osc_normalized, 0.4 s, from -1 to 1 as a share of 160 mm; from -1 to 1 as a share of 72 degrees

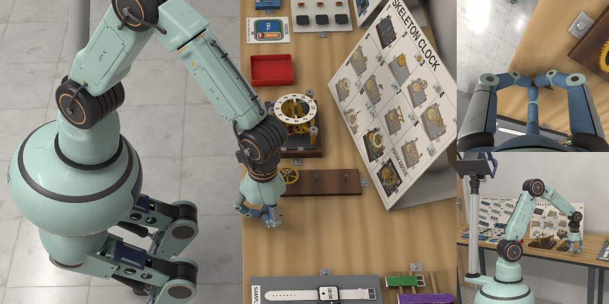R 346 -265 13, 0 0 -100, 100 -2 0, 7, tips 0 -11 132, 11 6 132, -10 6 132. Base. Camera 302 -1231 1315, -2 66 -75, 100 -2 -4

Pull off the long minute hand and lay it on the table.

[-0.001, -0.001, -0.062, 0.000, 0.000, 0.000, 0.89, 0.000, -0.132, 0.103, 0.176, 0.099, 0.182, -0.174, 0.094, 0.181, 0.000, 0.000, 0.000]
